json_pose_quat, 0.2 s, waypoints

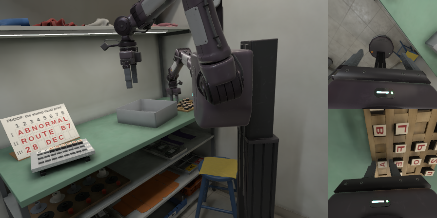R 228 -821 33, -3 1 -100, -77 63 3, 38. L 375 7 344, 0 0 -100, 0 -100 0, 110. Base. Camera 201 855 469, 7 -96 -27, -100 -5 -8
{"right": {"position": [0.228, -0.821, 0.033], "rotation": [0.010, 0.429, -0.903, -0.011], "gripper": 0.038}, "left": {"position": [0.375, 0.007, 0.344], "rotation": [0.001, -1.000, 0.000, 0.001], "gripper": 0.110}, "base": [0.000, 0.000, 0.000]}

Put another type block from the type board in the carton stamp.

{"right": {"rotation": [0.009, 0.429, -0.903, -0.011], "gripper": 0.020}, "left": {"rotation": [0.000, -1.000, 0.000, 0.002]}}
